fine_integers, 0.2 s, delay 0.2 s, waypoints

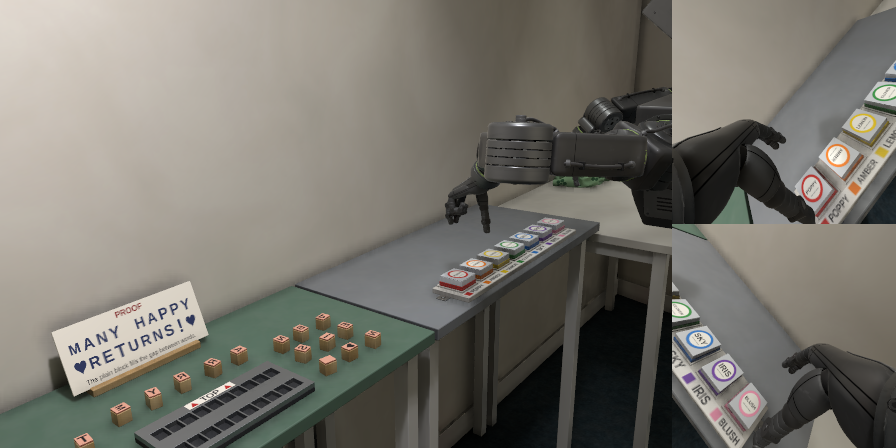R 417 -245 152, 0 0 -100, 98 20 0, 80, tips 12 -7 104, 20 85 106, 5 85 105, -8 33 56, -18 33 50. L 422 212 151, 0 0 -100, -98 21 0, 81, tips 12 8 104, 20 -86 105, 5 -86 105, -8 -34 55, -18 -32 50. Base. Camera -230 1364 555, 64 -71 -29, -75 -66 -5
41721,-24465,15206,19845,24311,33,7980,1241,-709,10429,1973,8521,10563,537,8540,10537,-820,3350,5564,-1766,3332,4960,42162,21233,15148,19732,-24444,81,8060,1231,754,10398,2014,-8573,10531,521,-8597,10487,-833,-3397,5533,-1791,-3239,4961,0,0,0

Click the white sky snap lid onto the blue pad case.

41742,-24527,15184,19931,24320,-43,7957,1240,-697,10431,1967,8518,10571,520,8505,10535,-822,3353,5580,-1829,3339,4891,42175,21459,15124,19767,-24432,37,8060,1251,665,10386,2027,-8627,10513,518,-8620,10485,-835,-3399,5550,-1751,-3237,4882,47,-61,7
